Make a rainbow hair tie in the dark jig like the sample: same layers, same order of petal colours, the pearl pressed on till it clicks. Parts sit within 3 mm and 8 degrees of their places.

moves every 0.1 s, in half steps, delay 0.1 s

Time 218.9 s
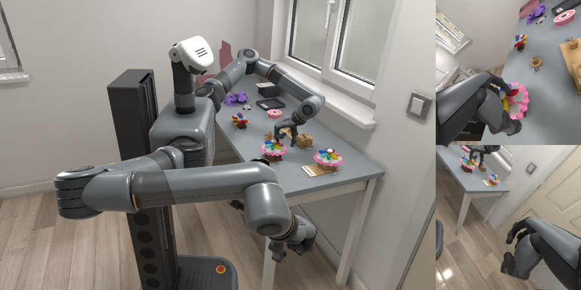C530 R534638373500600500579500561008t517529608i525563609m506544575r487540567e430592372 L568665550500600500578500437041t517493623i527415625m506456575r487460567e528585586

L498480500
L498478500
L500484500
L502492500
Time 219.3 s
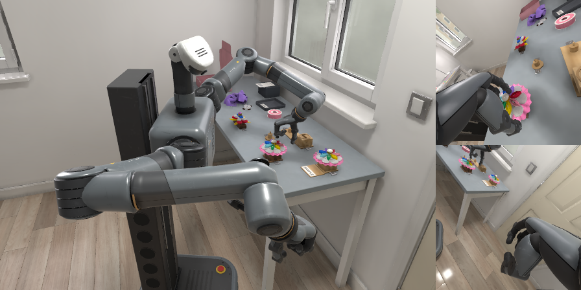C530 R534638373500600500579500561008t517529608i525563609m506544575r487540567e430592372 L568660550500600500578500437041t517493623i527415625m506456575r487460567e527584587

hold
hold
hold
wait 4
L498512502
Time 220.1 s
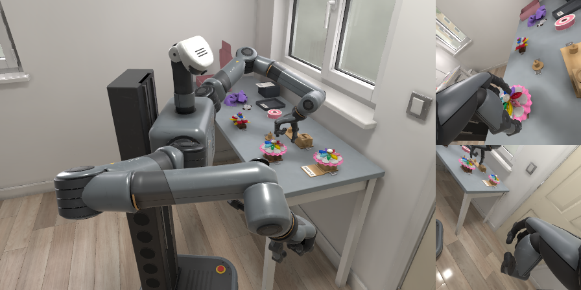C530 R534638373500600500579500561008t517529608i525563609m506544575r487540567e430592372 L568660550500600500578500437041t517493623i527415625m506456575r487460567e527584587

L498522502
L500522500e505500495
L502518500
L500512500
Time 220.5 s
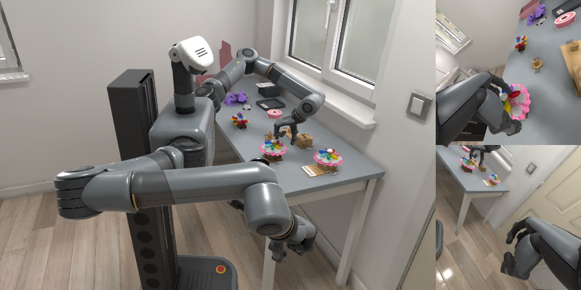C530 R534638373500600500579500561008t517529608i525563609m506544575r487540567e430593372 L568664551500600500578500437041t517493623i527415625m506456575r487460567e528585586

L498508500
L500504500
hold
L500502500
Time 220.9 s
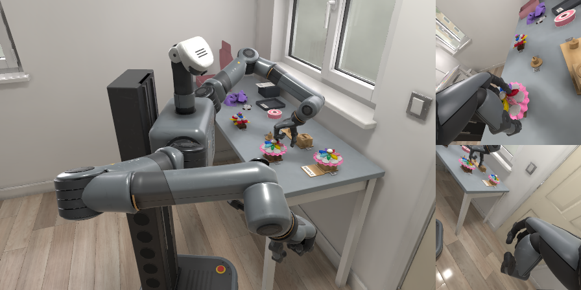C530 R534638373500600500579500561008t517529608i525563609m506544575r487540567e430593372 L568665551500600500578500437041t517493623i527415625m506456575r487460567e528585586

hold
hold
hold
hold
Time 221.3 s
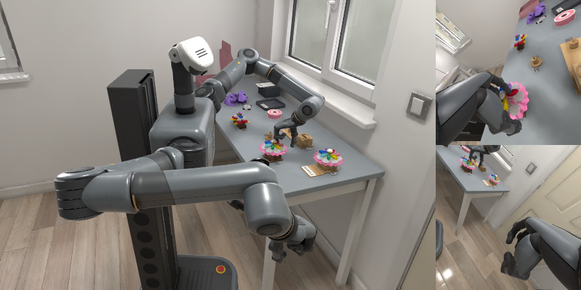C530 R534638373500600500579500561008t517529608i525563609m506544575r487540567e430593372 L568665551500600500578500437041t517493623i527415625m506456575r487460567e528585586

Li500499500
hold
hold
hold
hold
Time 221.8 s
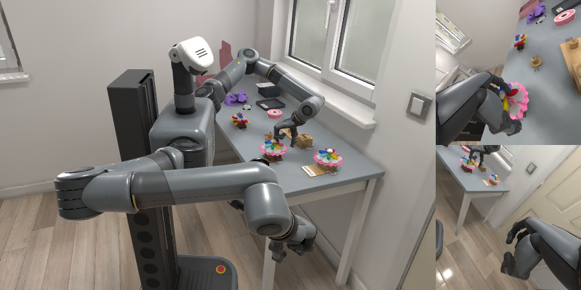C530 R534638373500600500579500561008t517529608i525563609m506544575r487540567e430593372 L568665551500600500578500437041t517493623i527414625m506456575r487460567e528585586

hold
hold
hold
L500498500i500501500
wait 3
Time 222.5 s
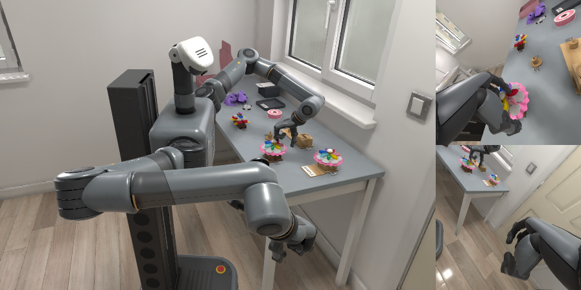C530 R534638373500600500579500561008t517529608i525563609m506544575r487540567e430593372 L568665551500600500578500437041t517493623i527415625m506456575r487460567e528585586

L500498500
hold
L500498500
L500496500
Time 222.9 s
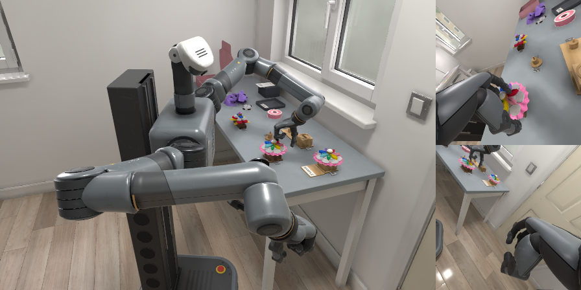C530 R534638373500600500579500561008t517529608i525563609m506544575r487540567e430593372 L568665551500600500578500437041t517493623i527415625m506456575r487460567e528585586

hold
L500496500
hold
hold
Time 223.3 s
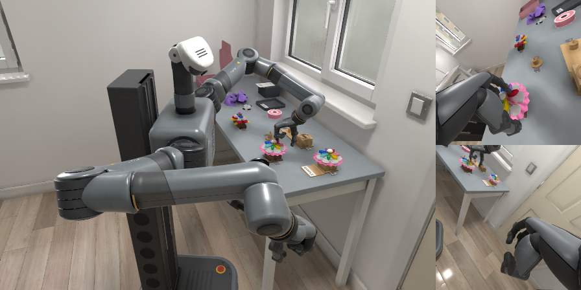C530 R534638373500600500579500561008t517529608i525563609m506544575r487540567e430593372 L568664551500600500578500437041t517493623i527415625m506456575r487460567e528585586

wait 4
L500496500
L500492500
L500486500
L500480500
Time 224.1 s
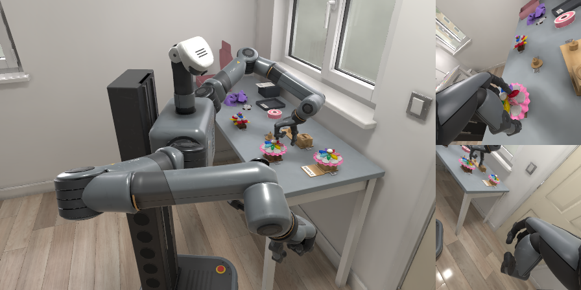C530 R534638373500600500579500561008t517529608i525563609m506544575r487540567e430593372 L568663551500600500578500437041t517493623i527415625m506456575r487460567e528585586

L501472494
L503470482
L506472459
L510480437
